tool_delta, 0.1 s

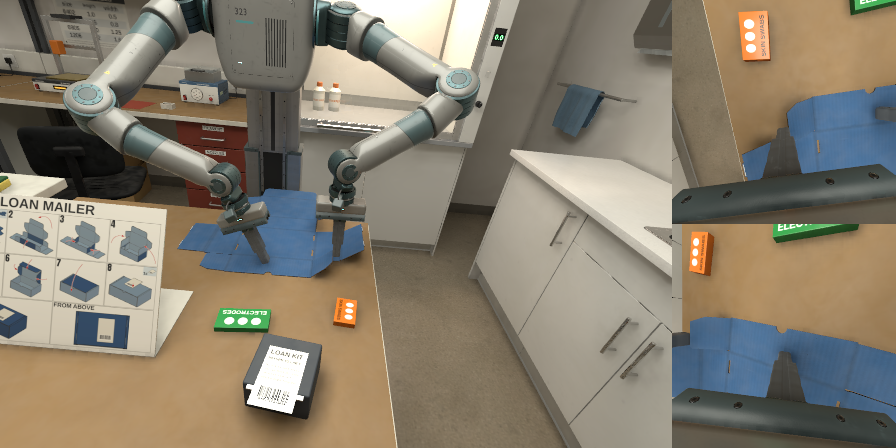R -153 592 745, 38 93 -1, -93 38 0, 0. L 53 548 746, 2 100 0, -100 2 0, 0. Base. Camera 1388, 5 52 85, 100 -9 0

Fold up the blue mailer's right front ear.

R499503507500500501500 L501525486498500500501 B500500500
